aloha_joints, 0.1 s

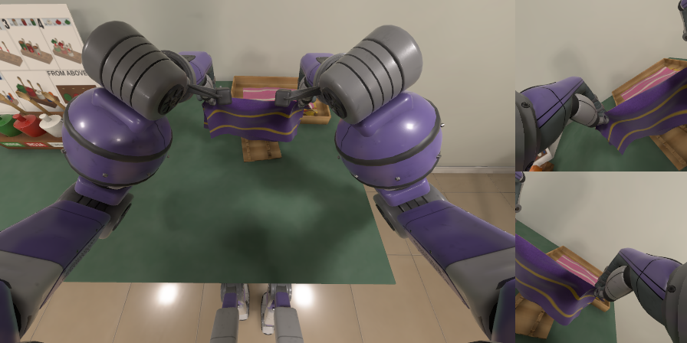R joints 65 22 -33 137 6 -108 41, 502 -102 194, 34 0 -94, 94 -2 34, 0, tips 14 37 125, 19 50 125, 5 50 127, -12 47 122. L joints 65 24 -32 136 10 -105 41, 506 104 194, 34 -1 -94, -94 2 -34, 0, tips 16 -39 125, 19 -53 126, 5 -49 126, -13 -47 122. Torso joints 408. Base. Head 0 60. Camera 163 -1 451, 50 0 -87, 0 -100 0
[1.135, 0.425, -0.559, 2.375, 0.167, -1.838, 0.711, 0.00, 0.016, -0.039, 0.125, 0.019, -0.053, 0.126, 0.005, -0.049, 0.126, -0.013, -0.047, 0.122, 1.129, 0.383, -0.578, 2.384, 0.096, -1.883, 0.715, 0.00, 0.014, 0.037, 0.125, 0.019, 0.050, 0.125, 0.005, 0.050, 0.127, -0.012, 0.047, 0.122, 0.408, 0.000, 0.000, 0.000, -0.001, 1.048]

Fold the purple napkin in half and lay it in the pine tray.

[1.130, 0.431, -0.553, 2.385, 0.170, -1.840, 0.711, 0.00, 0.019, -0.072, 0.110, 0.020, -0.034, 0.117, 0.005, -0.038, 0.120, -0.013, -0.047, 0.122, 1.133, 0.379, -0.586, 2.390, 0.089, -1.893, 0.717, 0.00, 0.019, 0.068, 0.111, 0.020, 0.033, 0.117, 0.005, 0.040, 0.121, -0.012, 0.047, 0.122, 0.408, 0.009, -0.008, 0.000, 0.000, 1.048]
